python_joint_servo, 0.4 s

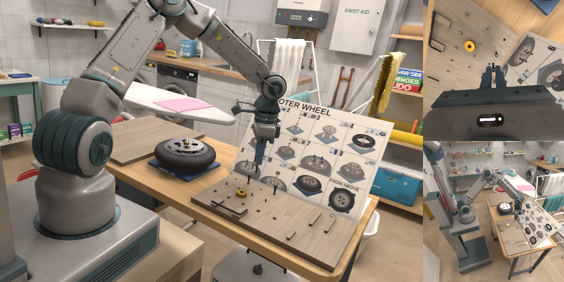R joints -12 42 -48 100 38 56 8, 541 -194 107, 0 0 -100, 86 50 0, 8. Torso joints 551. Base. Camera -304 -491 482, 82 45 -35, 51 -85 10
arm.servo_j([-0.209, 0.739, -0.844, 1.746, 0.659, 0.969, 0.142])
arm.gripper.move(0.008)
torso.move(0.551)
base.move(0.000, 0.000, 0.000)

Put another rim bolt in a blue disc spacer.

arm.servo_j([-0.367, 0.595, -0.735, 1.776, 0.479, 0.962, -0.260])
arm.gripper.move(0.000)
